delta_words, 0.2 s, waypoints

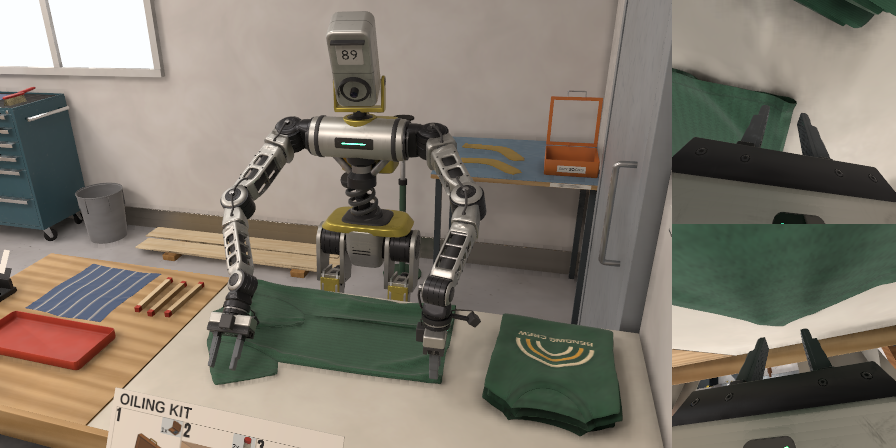R -313 887 1194, -20 65 -73, 96 0 -27, 46. L 200 890 1156, 0 100 0, -26 0 -96, 40. Base. Camera 1729, -2 40 92, 100 4 0

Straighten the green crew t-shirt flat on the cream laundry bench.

R right 1 down 14 near 4 tipaway 1 L down 15 tipaway 0 close 1 B499500500
